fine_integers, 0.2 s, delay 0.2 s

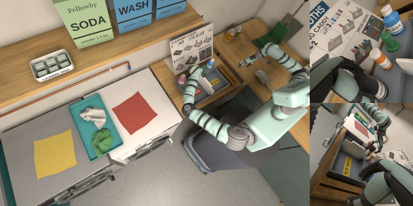R 370 -330 193, 0 0 -100, 50 86 0, 48, tips 12 9 104, 17 69 105, 4 70 106. L 587 1 113, 0 -1 -100, -81 58 -1, 57, tips 13 -4 105, 17 -74 105, 3 -73 105. Base. Camera 186 707 1234, 29 -26 -92, -59 -81 4
37021,-32997,19253,8171,30324,62,4788,1249,913,10408,1711,6948,10488,372,6973,10565,58662,64,11279,14393,-27903,127,5704,1265,-368,10461,1748,-7355,10545,326,-7308,10535,0,0,0

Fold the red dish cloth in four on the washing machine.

37024,-32986,19252,8170,30318,55,4804,1216,835,10475,1716,6968,10489,376,6967,10569,58665,111,12722,14395,-27903,128,5774,1293,-432,10457,1744,-7481,10535,331,-7434,10531,-8,0,0
